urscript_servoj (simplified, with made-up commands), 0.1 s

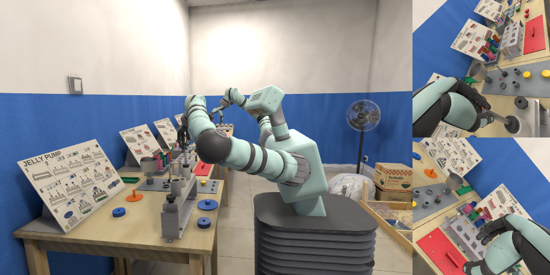R joints 134 116 -75 112 140 -109 59, 434 -392 309, -1 0 -100, 100 8 -1, 39, tips 12 13 105, 18 65 106, 4 65 105. L joints 118 66 -60 107 123 -92 61, 518 73 263, 0 0 -100, -77 64 0, 2, tips 13 -31 104, 18 -47 105, 4 -43 105. Torso joints 120. Base. Camera 286 951 467, 15 -97 -18, -99 -15 -2
right: servoj([2.3395, 2.0270, -1.3063, 1.9609, 2.4443, -1.8949, 1.0363])
right: rq_move(130)
right: set_thumb([0.012, 0.013, 0.105])
right: set_index([0.018, 0.065, 0.106])
right: set_middle([0.004, 0.065, 0.105])
left: servoj([2.0576, 1.1487, -1.0420, 1.8745, 2.1516, -1.6017, 1.0724])
left: rq_move(250)
left: set_thumb([0.013, -0.031, 0.104])
left: set_index([0.018, -0.047, 0.105])
left: set_middle([0.004, -0.043, 0.105])
set_torso([0.120])
set_base([0.000, 0.000, 0.0000])

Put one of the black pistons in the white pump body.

right: set_index([0.018, 0.066, 0.106])
right: set_middle([0.004, 0.066, 0.105])
left: servoj([2.0050, 1.1645, -1.0400, 1.9409, 2.0763, -1.5481, 1.0849])
left: rq_move(255)
left: set_thumb([0.014, -0.037, 0.102])
left: set_index([0.018, -0.041, 0.103])
left: set_middle([0.004, -0.041, 0.104])
set_base([0.000, 0.000, -0.0002])
